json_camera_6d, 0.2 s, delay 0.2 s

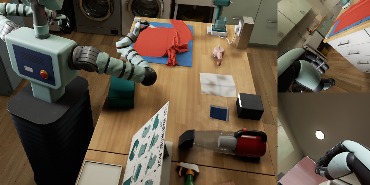R 48 -397 1650, 74 -29 60, 15 -81 -57, 0, tips 12 32 104, 18 41 105, 3 42 104. L -474 -425 1820, 15 61 78, -69 63 -36, 22, tips 13 -22 104, 18 -57 106, 3 -57 105. Base. Camera 1966, 2 -74 -67
{"right": {"position": [0.048, -0.397, 1.650], "rotation": [-0.652, -0.512, 0.559, 0.150, -0.810, -0.567], "gripper": 0.000, "thumb": [0.012, 0.032, 0.104], "index": [0.018, 0.041, 0.105], "middle": [0.003, 0.042, 0.104]}, "left": {"position": [-0.474, -0.425, 1.820], "rotation": [0.708, 0.482, -0.516, -0.689, 0.631, -0.356], "gripper": 0.022, "thumb": [0.013, -0.022, 0.104], "index": [0.018, -0.057, 0.106], "middle": [0.003, -0.057, 0.105]}, "base": [0.000, 0.000, 0.000]}

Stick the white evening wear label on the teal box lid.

{"right": {"position": [-0.019, -0.368, 1.665], "rotation": [-0.726, -0.469, 0.504, 0.138, -0.816, -0.561], "gripper": 0.000, "thumb": [0.012, 0.038, 0.102], "index": [0.017, 0.037, 0.103], "middle": [0.003, 0.040, 0.103]}, "left": {"position": [-0.474, -0.425, 1.820], "rotation": [0.708, 0.482, -0.516, -0.689, 0.631, -0.356], "gripper": 0.022, "thumb": [0.013, -0.022, 0.104], "index": [0.018, -0.057, 0.106], "middle": [0.004, -0.057, 0.105]}, "base": [0.000, 0.000, 0.001]}
